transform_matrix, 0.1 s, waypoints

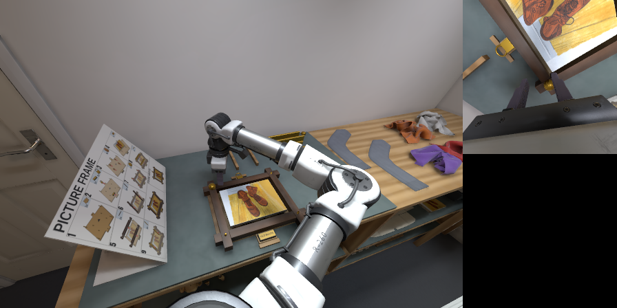R 698 -123 936, -1 0 -100, -94 35 1, 46. Base. Camera 252 -25 1426, 74 -23 -64, -30 -96 0
matrix: -0.353 -0.936 -0.005 0.698 -0.936 0.353 0.000 -0.123 0.001 0.005 -1.000 0.936; gripper: 0.046
base: 0.000 0.000 0.000

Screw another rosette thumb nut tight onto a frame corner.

matrix: -0.343 -0.939 -0.010 0.699 -0.939 0.343 -0.005 -0.123 0.008 0.007 -1.000 0.936
base: 0.004 -0.046 0.000
